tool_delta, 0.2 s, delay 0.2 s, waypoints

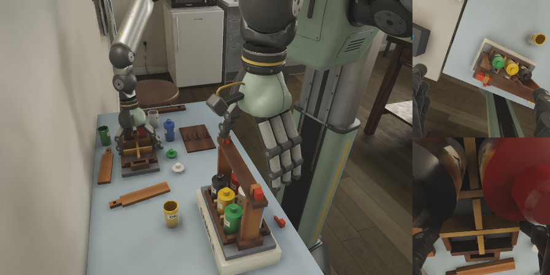R -240 606 813, 10 97 -22, 96 -3 28, 98, tips 0 -61 145, 23 77 145, 0 55 146, -23 78 145. L 78 292 382, 0 100 -1, -58 0 81, 126, tips 0 76 145, 23 -74 147, 0 -74 147, -23 -74 147. Base. Camera 657, 0 57 82, 100 0 0

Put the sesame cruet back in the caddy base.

R499500498501501500515t500493500i500520488m500508500r500520488 L500500500500500501500 B500499500
